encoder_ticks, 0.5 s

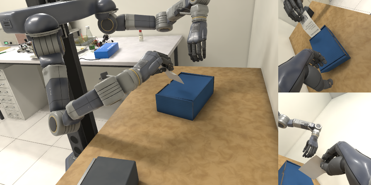R joints 45 38 -34 90 108 -72 -59, 520 -126 964, 32 78 -54, 21 49 84, 0, tips 15 43 123, 20 54 125, 4 54 126, -12 50 121, -28 51 109. L joints 26 86 -60 62 89 -97 -62, 575 135 923, 14 22 -97, 7 97 23, 48, tips 15 -15 125, 21 -78 126, 4 -78 126, -12 -78 122, -27 -81 110. Torso joints 439. Base. Camera 788 -777 1246, -45 77 -46, 89 45 -12
2560,2477,1659,3076,3279,1228,1375,0,15,43,123,20,54,125,4,54,126,-12,50,121,-28,51,109,2340,3022,1364,2750,3063,948,1345,48,15,-15,125,21,-78,126,4,-78,126,-12,-78,122,-27,-81,110,439,0,0,2048

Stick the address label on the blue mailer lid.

2362,2587,1652,2886,3349,1241,1282,0,17,54,119,20,47,123,4,50,124,-12,50,121,-28,50,109,2341,3022,1364,2751,3063,948,1345,48,16,-16,124,21,-78,126,4,-78,126,-12,-78,122,-27,-81,109,439,0,0,2048
